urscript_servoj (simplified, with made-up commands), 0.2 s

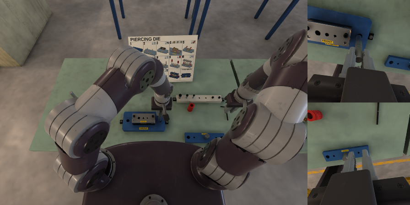R joints 34 15 37 104 0 23 -35, 333 -376 1057, 1 0 -100, 0 -100 0, 17. L joints -39 25 44 87 -1 24 39, 347 -42 1004, 0 1 -100, -2 -100 -1, 17. Torso joints 871. Base. Head -1 61. Camera 8 -3 1729, 48 0 -88, -1 -100 0
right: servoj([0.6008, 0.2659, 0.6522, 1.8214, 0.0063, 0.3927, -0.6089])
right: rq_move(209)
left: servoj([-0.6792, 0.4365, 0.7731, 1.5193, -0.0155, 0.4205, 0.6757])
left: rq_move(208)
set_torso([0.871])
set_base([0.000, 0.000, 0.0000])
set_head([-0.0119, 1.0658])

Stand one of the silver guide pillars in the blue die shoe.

left: servoj([-0.6750, 0.4534, 0.7770, 1.5085, 0.0014, 0.4065, 0.6562])
left: rq_move(255)
set_base([0.000, 0.000, -0.0001])
set_head([-0.0134, 1.0658])
